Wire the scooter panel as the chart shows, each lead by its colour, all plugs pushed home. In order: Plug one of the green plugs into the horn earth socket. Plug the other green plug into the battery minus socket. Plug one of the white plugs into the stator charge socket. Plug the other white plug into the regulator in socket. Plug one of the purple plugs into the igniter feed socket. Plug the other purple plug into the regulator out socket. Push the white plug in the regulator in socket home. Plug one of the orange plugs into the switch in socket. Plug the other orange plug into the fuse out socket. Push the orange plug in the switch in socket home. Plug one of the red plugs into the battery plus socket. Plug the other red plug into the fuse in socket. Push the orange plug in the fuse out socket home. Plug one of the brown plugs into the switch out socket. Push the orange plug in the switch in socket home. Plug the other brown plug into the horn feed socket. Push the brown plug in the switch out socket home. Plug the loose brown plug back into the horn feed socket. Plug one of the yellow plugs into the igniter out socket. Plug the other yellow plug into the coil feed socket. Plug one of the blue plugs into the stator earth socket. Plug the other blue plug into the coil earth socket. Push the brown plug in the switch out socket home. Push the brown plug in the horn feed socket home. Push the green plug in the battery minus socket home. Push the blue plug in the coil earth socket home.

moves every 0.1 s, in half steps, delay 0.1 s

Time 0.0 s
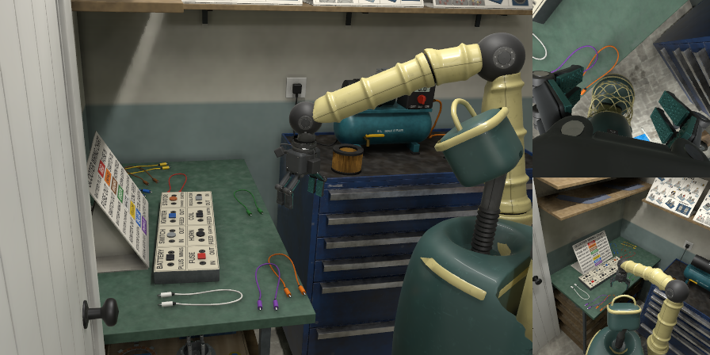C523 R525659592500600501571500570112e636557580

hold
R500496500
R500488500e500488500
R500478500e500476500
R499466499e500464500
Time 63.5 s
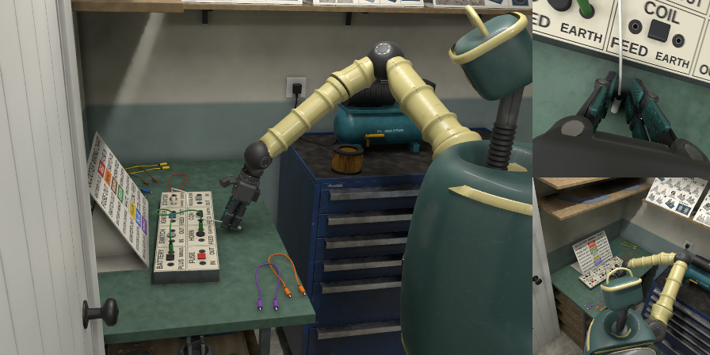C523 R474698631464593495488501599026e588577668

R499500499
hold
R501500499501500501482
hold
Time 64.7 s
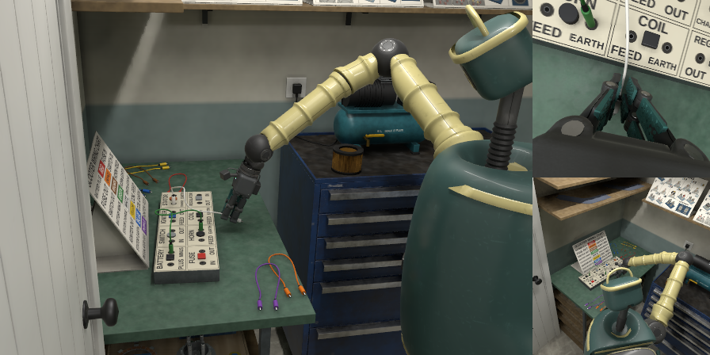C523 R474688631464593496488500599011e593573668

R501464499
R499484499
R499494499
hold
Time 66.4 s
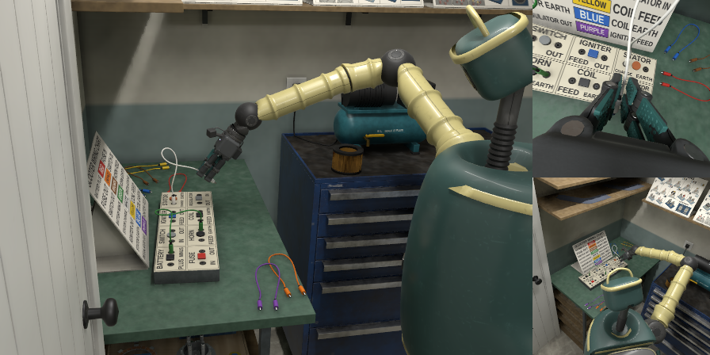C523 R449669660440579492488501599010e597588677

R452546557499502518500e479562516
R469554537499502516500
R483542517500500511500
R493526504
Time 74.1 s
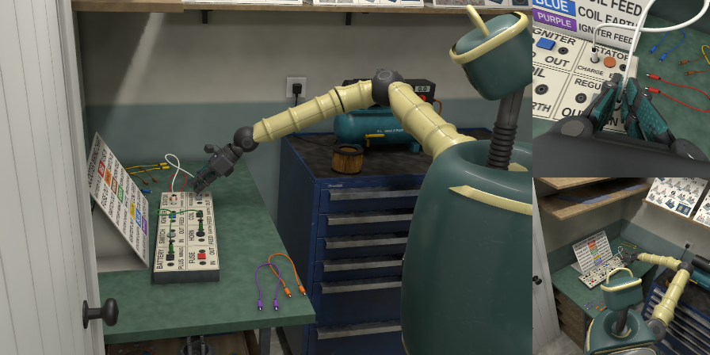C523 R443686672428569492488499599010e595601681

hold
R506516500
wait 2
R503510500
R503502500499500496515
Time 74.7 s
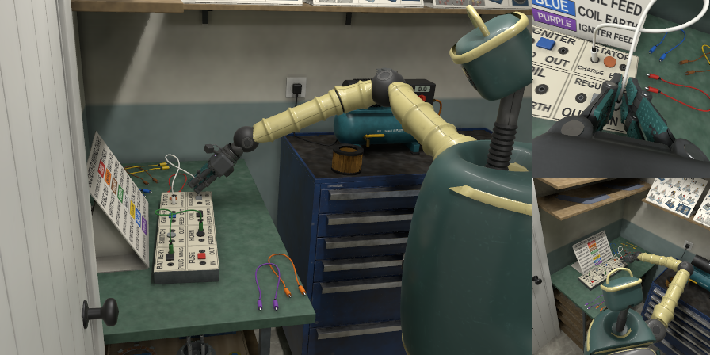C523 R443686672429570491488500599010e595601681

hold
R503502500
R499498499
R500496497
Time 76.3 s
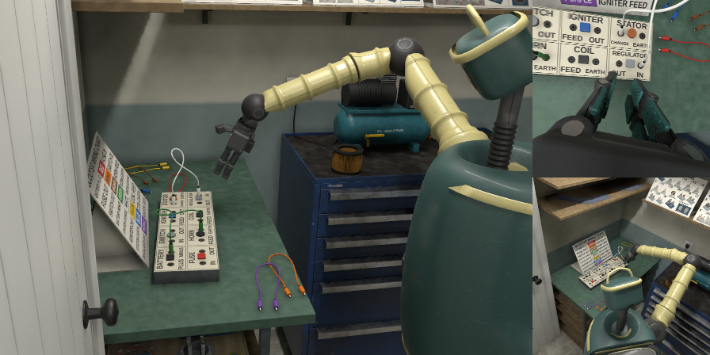C523 R468666654459591505512500599025e602570670

R534502398497532489500
R534500398497532489500
R532500397497532489500e462440436
R532502399497532489500
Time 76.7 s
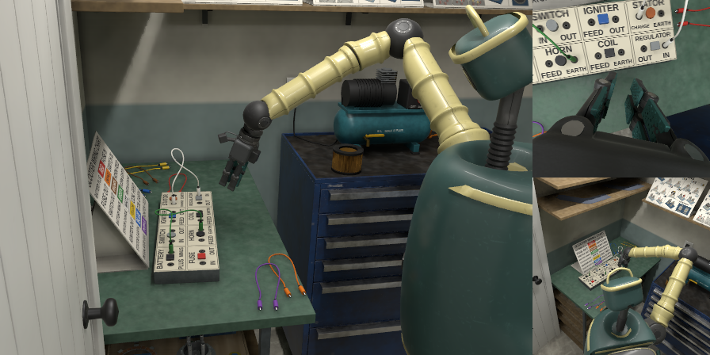C523 R475666633468594512536500593025e595556657

R532502399494532489500
R534500401493532490500e464456439
R535500399494530492500e467462442
R535502399494530492500e467464439
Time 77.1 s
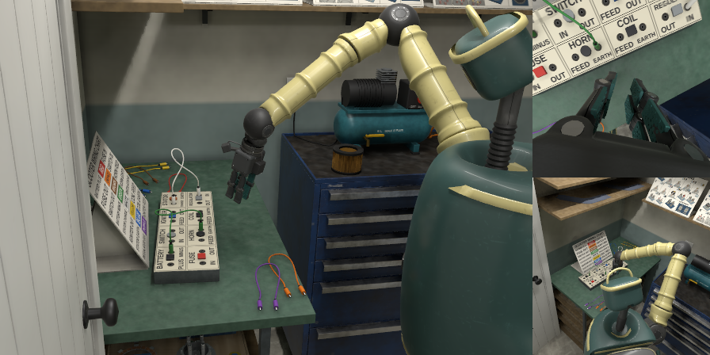C523 R483667611478596515557500582025e588545643

R534502401493532490500e467468439
R534500401491532492500e470470439
R535500399491532492500e473472439
R535500399491532492500e474476444
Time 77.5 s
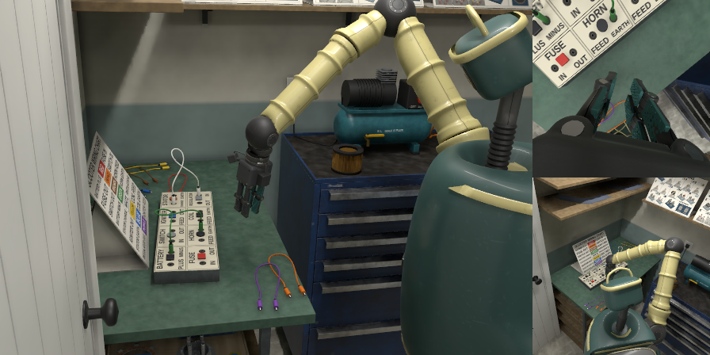C523 R490667590487598515575500566025e581538629

R535500399490532493500e477478444
R534500401491530494500e479478445
R536500401491530494500e480480446
R536502401489530494500e481482445
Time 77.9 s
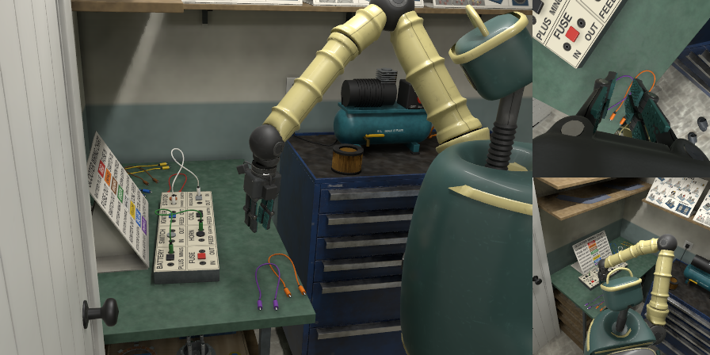C523 R498667569494599512589500546025e576533615

R535510402489530494500e481486445
R534520404490532496500e474492444
R531540412489532497500e464498442
R528560426489530497500e455506444
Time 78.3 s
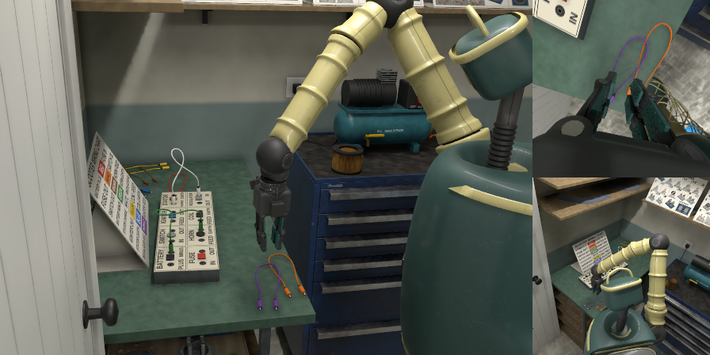C523 R506672549499600506597500524025e571530601

R520572449490526499500e452516452
R513570467492522500500e453520462
R507548482494512500500e469516477
R503526492497506500500e483508489
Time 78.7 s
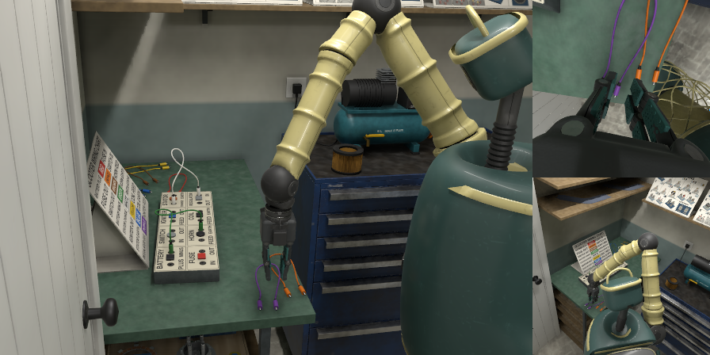C523 R509686541500600501600500509025e562533592

R501512496497502500500e493504496
R501508499e494502497
R501506499e496502499
Re499500499
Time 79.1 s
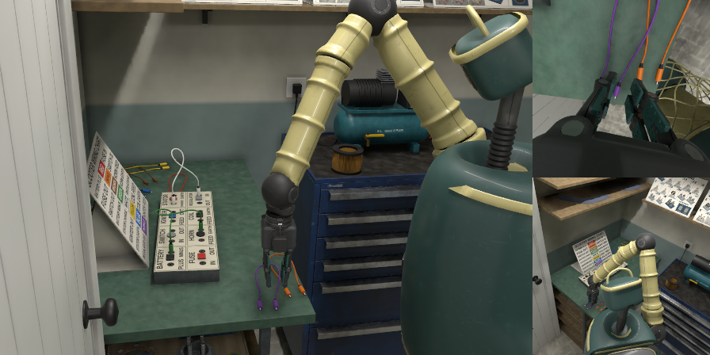C523 R509688541500600500600500508025e560534591

hold
hold
hold
R490500499
R477500497
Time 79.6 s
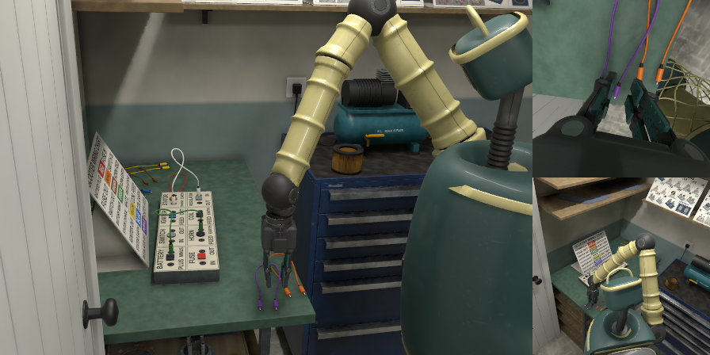C523 R509688541500600500600500508025e560534591

R463500497
R458500497e480518509
R466500497e484514507
R479500499e492508503
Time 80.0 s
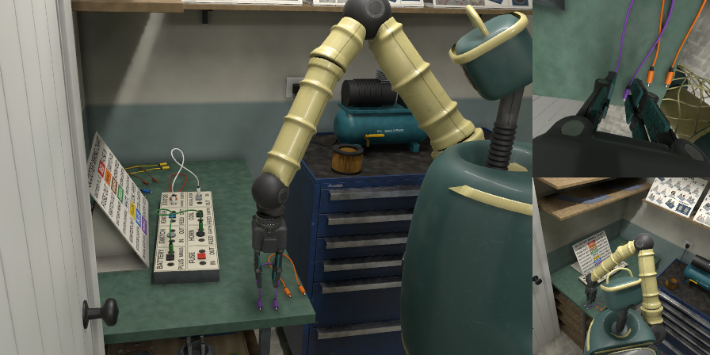C523 R501688540500600500600500508025e556538592

R490500499e496502499
Re499500499
R497500500
hold
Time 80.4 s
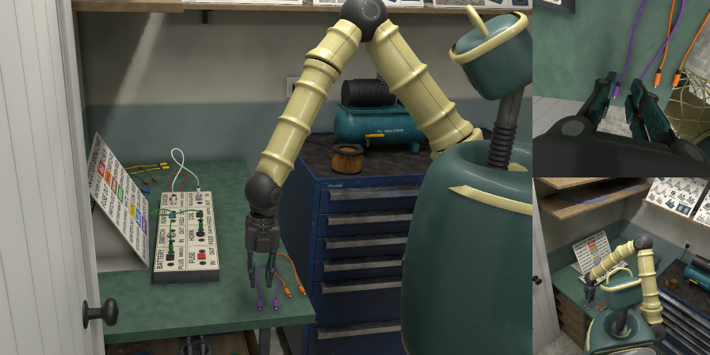C523 R499688540500600500600500508025e555538592

hold
hold
R499510499
R499522499
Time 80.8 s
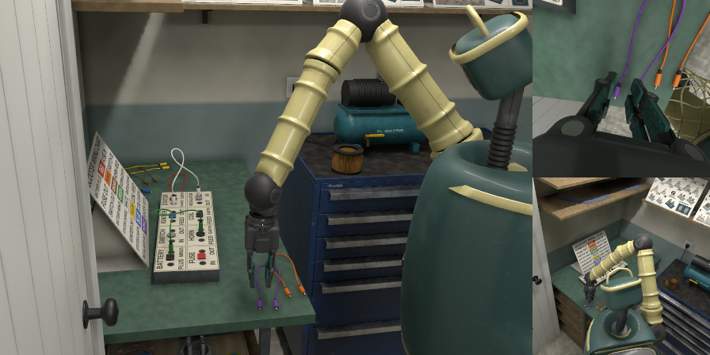C523 R499689540500600500600500508025e555539592

R497536500e477516489
R497544500e472520486
R500544500e472520483
R500536500e479516485
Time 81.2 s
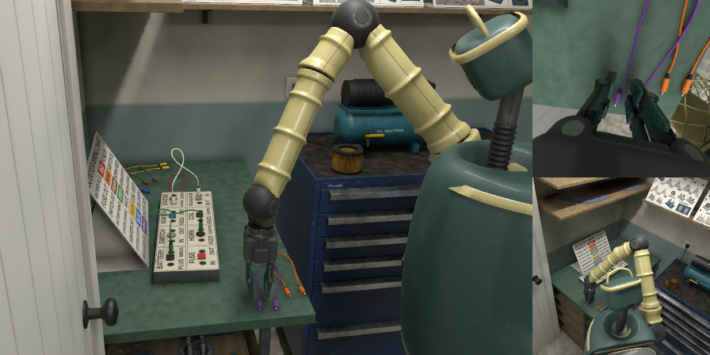C523 R499698540500600500600500508025e549543589

R501524499e486510489
R501514499
R500506500
hold
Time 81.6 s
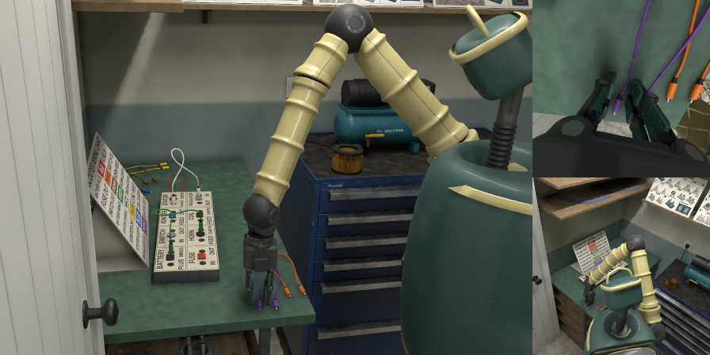C523 R499701540500600500600500508025e547544587

hold
R500500500500500500482
hold
hold
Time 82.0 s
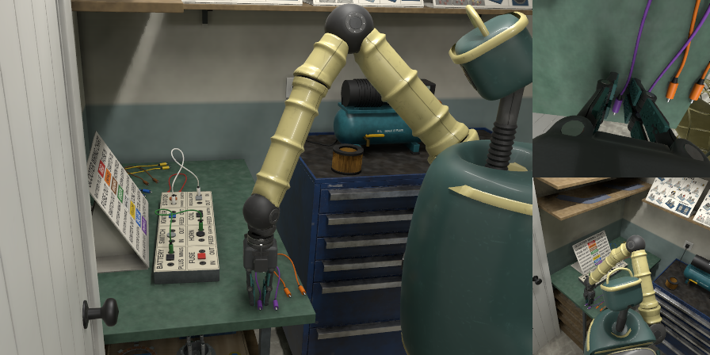C523 R499701540500600500600500508011e547544587

hold
R500498500
R500484500500500500496
R500468500500500500504
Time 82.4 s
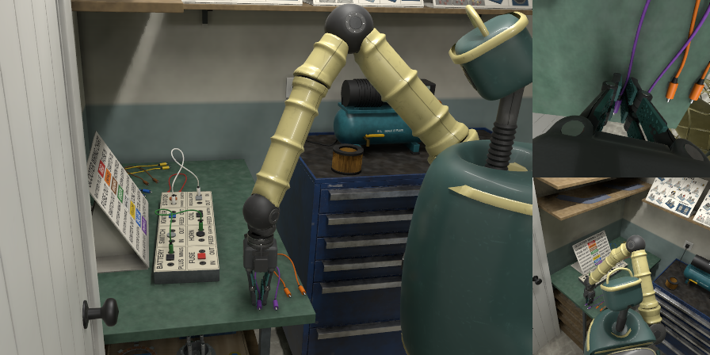C523 R499700540500600500600500508011e548544587

R501448501e531478525
R501436501e540474531
R500444500e534478525
R500464497e520488517
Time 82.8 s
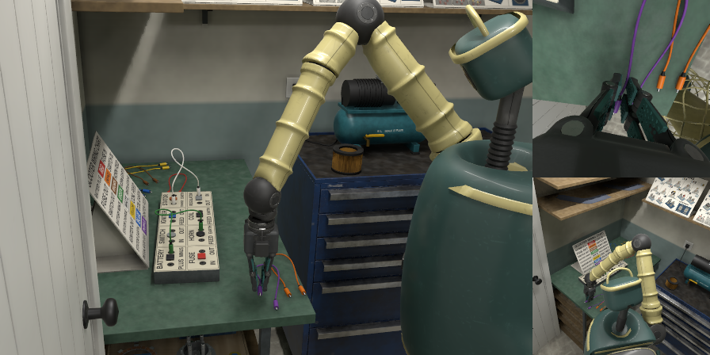C523 R499688540500600500600500508011e555538592

R499484499
hold
R500500500
hold
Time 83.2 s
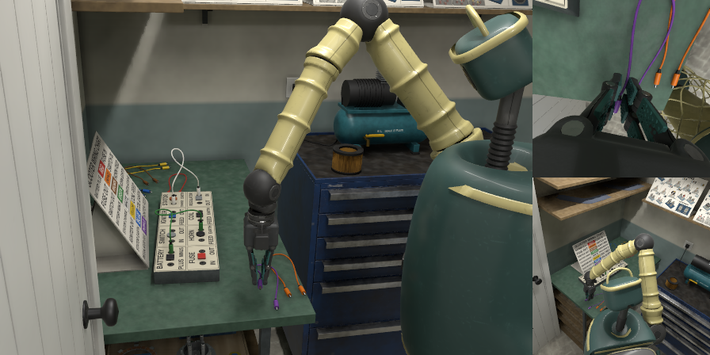C523 R499686540500600500600500508011e556538593

R501498499
R500486500501500501500
R500468503503502500500
R499440510508508500500
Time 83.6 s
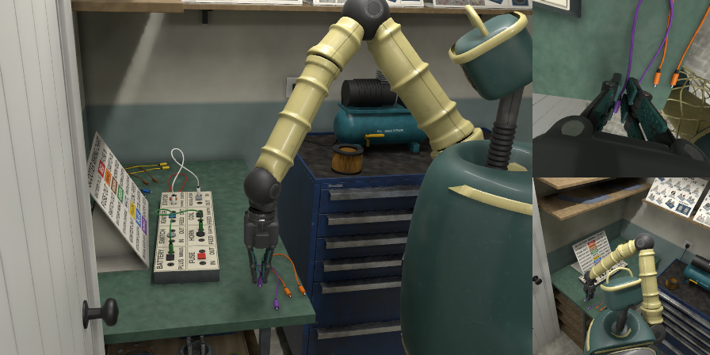C523 R499683540500600501600500508011e559536593

R493422521513514501500e551460486
R486432548517518500500e544468493
R476454578518518499500
R466476596518518499500
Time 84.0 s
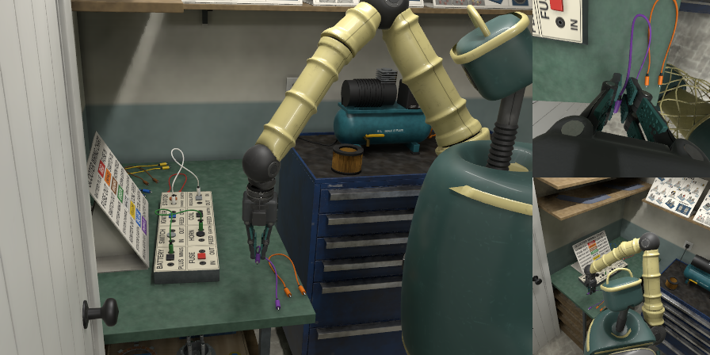C523 R496669550500599512600500496011e568529591

R465490601520520497500e500498492
R466496599520520497500e490504490
R465498601520520497500e486506486
R465500603520520497500e480508486
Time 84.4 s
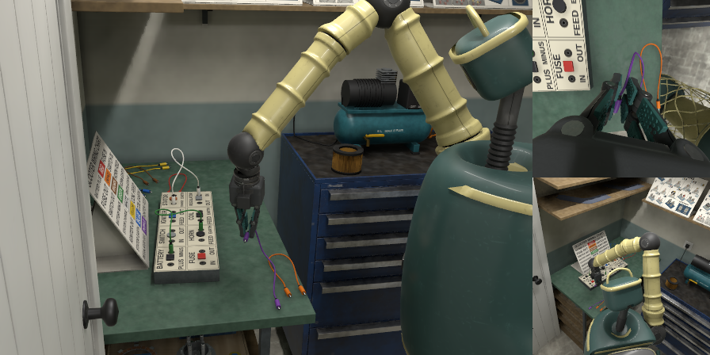C523 R489668572505597524598499481011e567529590

R465500603521518496500e476512487
R465500601521518496500e472516489
R464500602520520494500e467522490
R464498602520520494500e465524493
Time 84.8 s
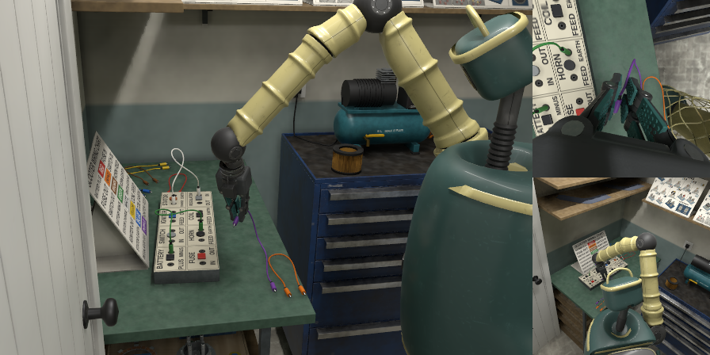C523 R481667594513592536594499467011e561533589

R462500601520518494500e459530496
R454500595518518493500e450538496
R442500586518518493500e441550495
R425500575518518493500e431562490
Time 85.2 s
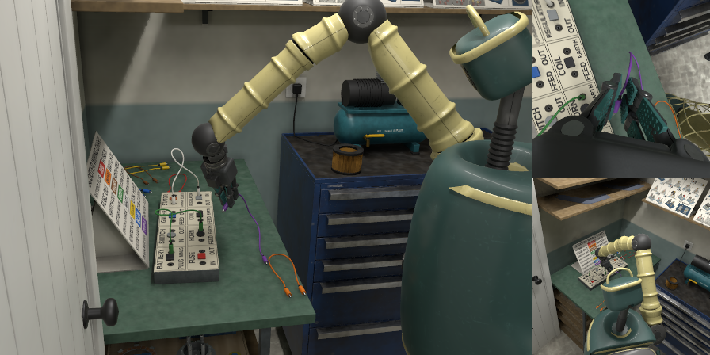C523 R472667614524587544589499454011e551541590

R414502561517518491500e421576486
R405504544518518490500e414588482
R401508531518516490500e411600479
R403522524516516490500e409618481
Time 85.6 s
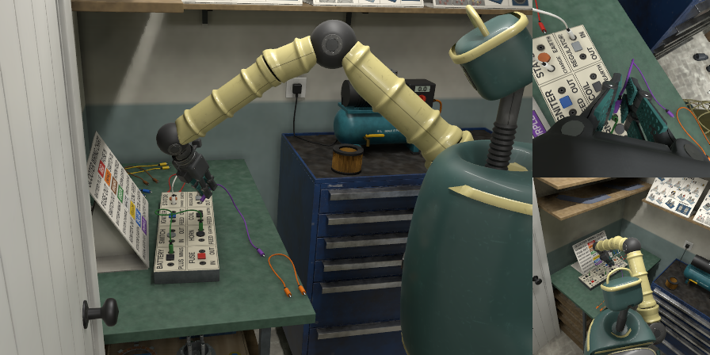C523 R452667624536579550581499442011e534559587

R407538520516516490500e412634483
R429556514514514491500
R455564509513512493500
R477550503507506496500
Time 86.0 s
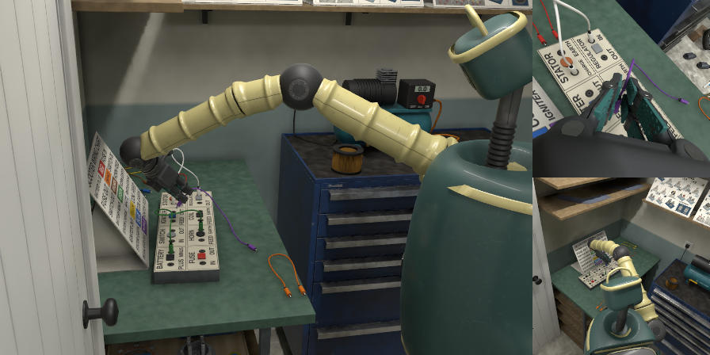C523 R437677628548571551574500432011e518586585

R492528500
R496512499
R499510499
R499508501
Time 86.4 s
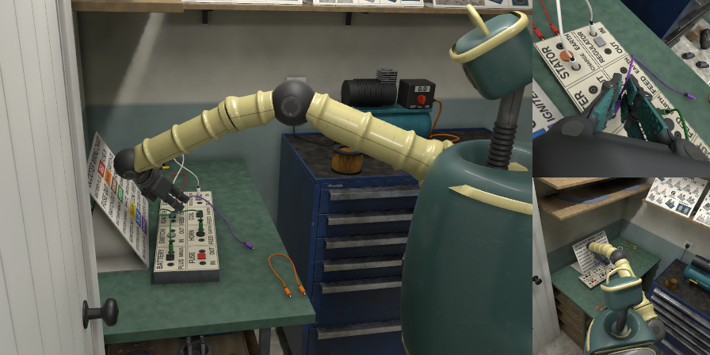C523 R435681627548571552573500432011e516591584

hold
hold
hold
hold
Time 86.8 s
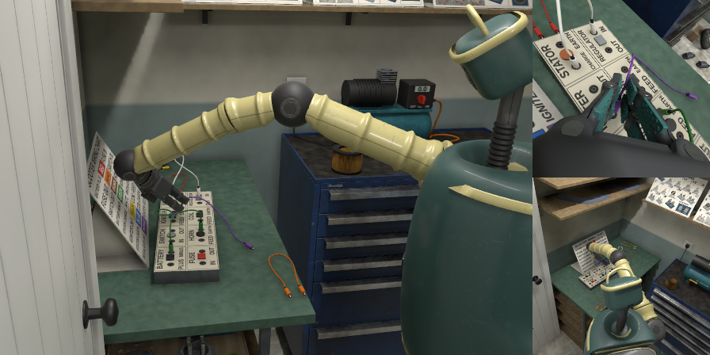C523 R435681628548571552573500432011e516591584

hold
R501508501
R503514503
R501516501
R500512497
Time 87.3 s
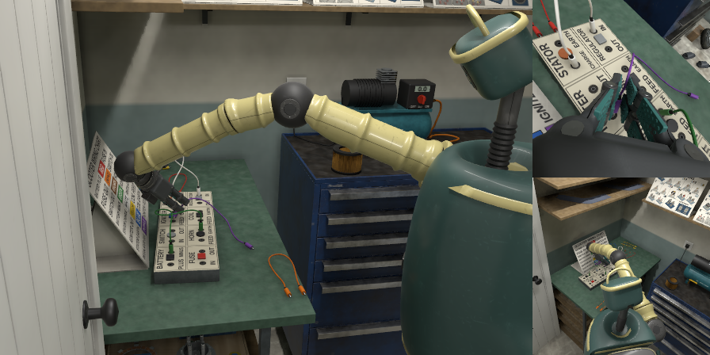C523 R436683628548571552573500432011e516592585

R499508496
R497506494
R494502492500500500500
R491500489
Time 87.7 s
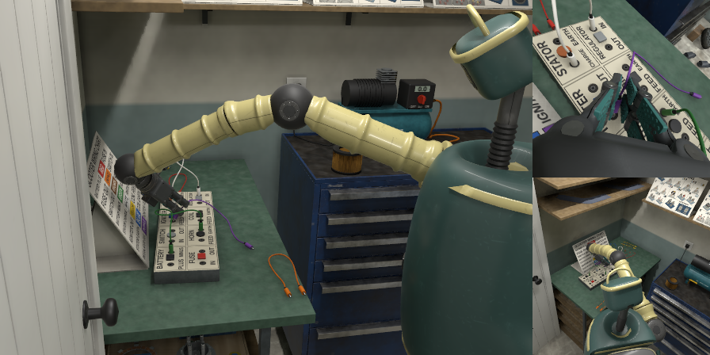C523 R435684628548570552573500432011e515593584

R487498484
R486500483
R486502483
R487504484
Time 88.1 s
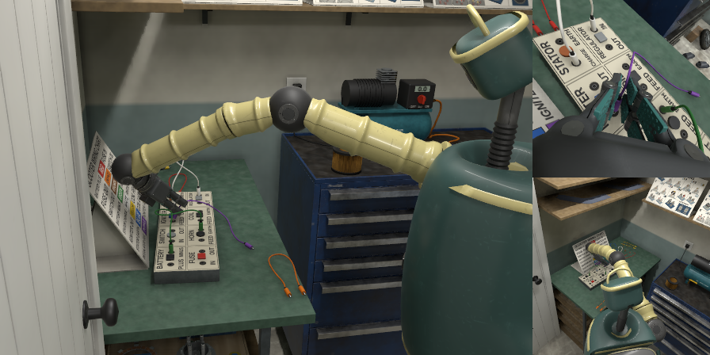C523 R434683626549570553573500432011e514595583

R489504486
R491504489499500501490
R496508493
R499512496
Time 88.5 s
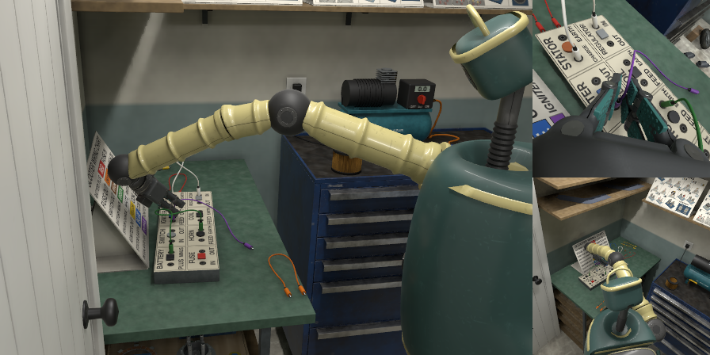C523 R432683625549570553573500432011e514596582

R499516496
R499518496
hold
R499512496
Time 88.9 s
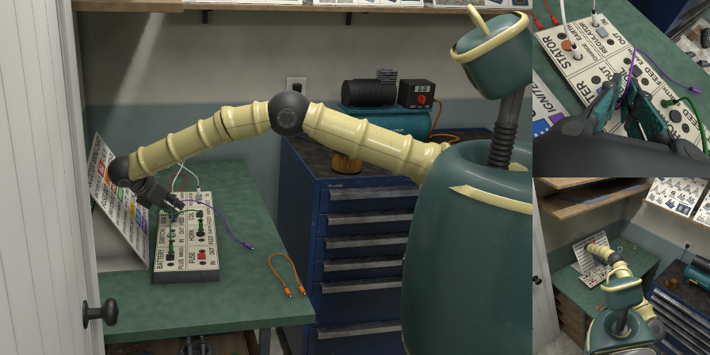C523 R432685625549570553573501432011e514597582

hold
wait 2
R499506499e501502510
R500502500497500500515
R500500500
